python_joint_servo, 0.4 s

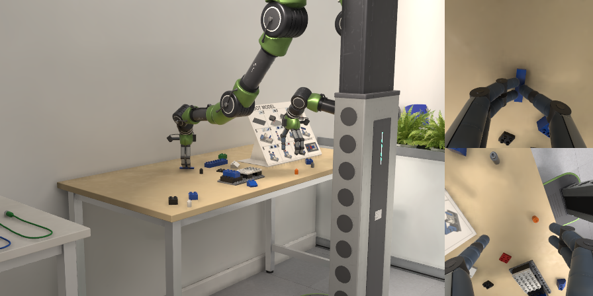R joints -21 -29 133 -26 -74 -139, 331 -177 883, 0 0 -100, -94 34 0, 98, tips 0 -58 145, 12 57 146, -12 57 146. L joints -7 32 52 32 -58 124, 690 99 807, 0 0 -100, 62 -78 0, 0, tips 0 9 144, 12 -8 146, -12 -8 146. Torso joints 661. Base. Camera -1076 1775 1310, 67 -72 -17, -73 -68 0
right.servo_j([-0.361, -0.499, 2.327, -0.454, -1.290, -2.424])
right.gripper.move(0.098)
right.move_thumb(0.000, -0.058, 0.145)
right.move_index(0.012, 0.057, 0.146)
right.move_middle(-0.012, 0.057, 0.146)
left.servo_j([-0.117, 0.562, 0.902, 0.565, -1.004, 2.165])
left.gripper.move(0.000)
left.move_thumb(0.000, 0.009, 0.144)
left.move_index(0.012, -0.008, 0.146)
left.move_middle(-0.012, -0.008, 0.146)
torso.move(0.661)
base.move(0.000, 0.000, 0.000)

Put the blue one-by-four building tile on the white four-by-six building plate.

left.servo_j([-0.178, 0.354, 1.373, 0.520, -1.266, 2.261])
left.move_thumb(0.000, 0.000, 0.140)
left.move_index(0.012, 0.000, 0.142)
left.move_middle(-0.012, 0.000, 0.142)
